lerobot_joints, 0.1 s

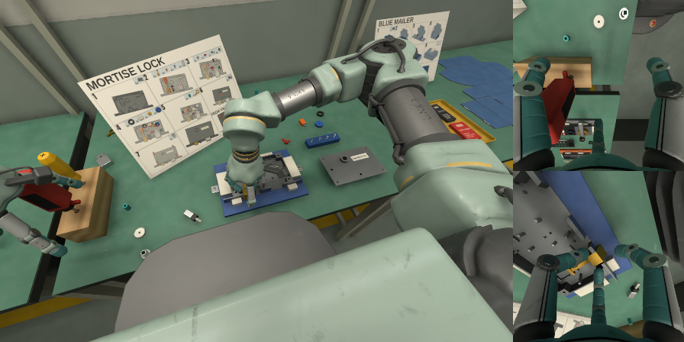R joints 91 27 -103 124 -121 92 132, 363 -75 48, -6 4 -100, -45 89 6, 40, tips 0 -25 147, 31 18 147, -20 12 146. L joints 116 71 -105 131 -114 112 -127, 346 330 174, 0 0 -100, -87 -50 0, 142, tips 0 82 147, 71 -41 147, -71 -41 147. Torso joints 316. Base. Camera 94 -20 539, 54 -17 -82, -29 -96 0
{"right_j1.pos": 90.9, "right_j2.pos": 27.4, "right_j3.pos": -102.5, "right_j4.pos": 124.4, "right_j5.pos": -120.8, "right_j6.pos": 92.1, "right_j7.pos": 132.4, "right_grip.pos": 28, "right_thumb_x.pos": 0.0, "right_thumb_y.pos": -25.1, "right_thumb_z.pos": 146.9, "right_index_x.pos": 30.7, "right_index_y.pos": 17.9, "right_index_z.pos": 146.7, "right_middle_x.pos": -19.6, "right_middle_y.pos": 11.9, "right_middle_z.pos": 145.8, "left_j1.pos": 116.2, "left_j2.pos": 71.1, "left_j3.pos": -105.5, "left_j4.pos": 131.1, "left_j5.pos": -113.8, "left_j6.pos": 111.5, "left_j7.pos": -127.3, "left_grip.pos": 100, "left_thumb_x.pos": 0.0, "left_thumb_y.pos": 82.0, "left_thumb_z.pos": 146.6, "left_index_x.pos": 71.1, "left_index_y.pos": -41.0, "left_index_z.pos": 146.5, "left_middle_x.pos": -71.1, "left_middle_y.pos": -41.0, "left_middle_z.pos": 146.5, "t1.pos": 315.8, "forward.pos": 0.0, "left.pos": 0.0, "turn_left.pos": 0.0}

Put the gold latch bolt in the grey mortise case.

{"right_j1.pos": 91.3, "right_j2.pos": 27.4, "right_j3.pos": -102.2, "right_j4.pos": 124.5, "right_j5.pos": -120.4, "right_j6.pos": 92.4, "right_j7.pos": 132.3, "right_grip.pos": 30, "right_thumb_x.pos": 0.0, "right_thumb_y.pos": -25.0, "right_thumb_z.pos": 146.9, "right_index_x.pos": 30.9, "right_index_y.pos": 18.2, "right_index_z.pos": 146.6, "right_middle_x.pos": -24.6, "right_middle_y.pos": 14.9, "right_middle_z.pos": 146.3, "left_j1.pos": 116.2, "left_j2.pos": 71.1, "left_j3.pos": -105.5, "left_j4.pos": 131.1, "left_j5.pos": -113.8, "left_j6.pos": 111.5, "left_j7.pos": -127.3, "left_grip.pos": 100, "left_thumb_x.pos": 0.0, "left_thumb_y.pos": 82.0, "left_thumb_z.pos": 146.6, "left_index_x.pos": 71.1, "left_index_y.pos": -41.0, "left_index_z.pos": 146.5, "left_middle_x.pos": -71.1, "left_middle_y.pos": -41.0, "left_middle_z.pos": 146.5, "t1.pos": 315.8, "forward.pos": 0.0, "left.pos": -0.1, "turn_left.pos": 0.0}
